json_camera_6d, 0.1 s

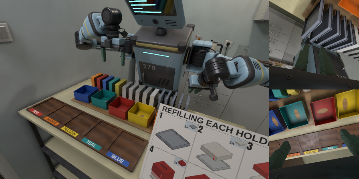R -115 -151 680, -5 87 49, 88 27 -38, 110. L 305 8 664, 0 39 92, -100 -8 4, 22. Base. Camera 1339, 5 -87 -49
{"right": {"position": [-0.115, -0.151, 0.680], "rotation": [0.465, -0.408, 0.785, 0.883, 0.269, -0.384], "gripper": 0.110}, "left": {"position": [0.305, 0.008, 0.664], "rotation": [-0.089, 0.916, -0.391, -0.996, -0.081, 0.036], "gripper": 0.022}, "base": [0.000, 0.000, 0.000]}

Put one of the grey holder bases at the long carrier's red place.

{"right": {"position": [-0.115, -0.150, 0.680], "rotation": [0.465, -0.408, 0.785, 0.883, 0.268, -0.384], "gripper": 0.110}, "left": {"position": [0.309, 0.017, 0.698], "rotation": [-0.224, 0.907, -0.358, -0.968, -0.166, 0.186], "gripper": 0.022}, "base": [0.000, 0.000, 0.000]}
